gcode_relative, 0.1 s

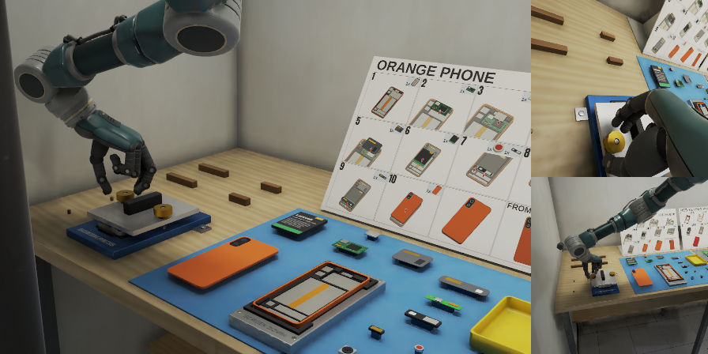R 474 -357 62, 0 -1 -100, -43 -90 0, 36, tips 15 21 124, 23 72 125, 6 72 125, -10 41 64, -22 40 57. Base. Camera -471 23 409, 77 -55 -31, -58 -81 1

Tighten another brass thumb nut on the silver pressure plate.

G91 G1 X-0.6 Y0.6 Z5.1 A0.3 B0.0 C0.3 S34.7
M100 (index) 0.0 -1.0 -0.3
M100 (ring) 0.0 -0.1 1.4
